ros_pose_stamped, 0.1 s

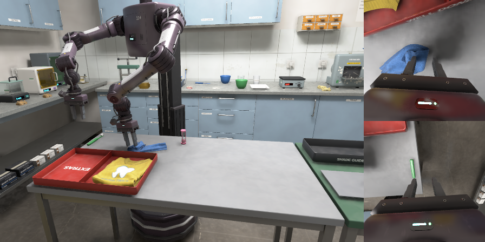R 469 -132 152, 0 0 -100, 51 -86 0, 40. L 346 151 29, -4 18 -98, 19 -96 -18, 42. Base. Camera 975 1063 509, -71 -63 -32, -66 75 -2
right_pose: {position: {x: 0.4686, y: -0.1320, z: 0.1523}, orientation: {x: -0.964, y: -0.265, z: 0.001, w: 0.001}}
right_gripper: {position: 0.0400}
left_pose: {position: {x: 0.3455, y: 0.1512, z: 0.0293}, orientation: {x: -0.991, y: -0.099, z: 0.009, w: 0.092}}
left_gripper: {position: 0.0423}
base: {forward: 0.0000, left: 0.0000, turn_left: 0.000}

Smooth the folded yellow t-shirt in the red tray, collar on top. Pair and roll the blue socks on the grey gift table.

right_pose: {position: {x: 0.4688, y: -0.1320, z: 0.1521}, orientation: {x: -0.964, y: -0.265, z: 0.001, w: 0.001}}
left_pose: {position: {x: 0.3456, y: 0.1513, z: 0.0207}, orientation: {x: -0.991, y: -0.095, z: 0.009, w: 0.092}}
base: {forward: 0.0000, left: -0.0001, turn_left: 0.000}
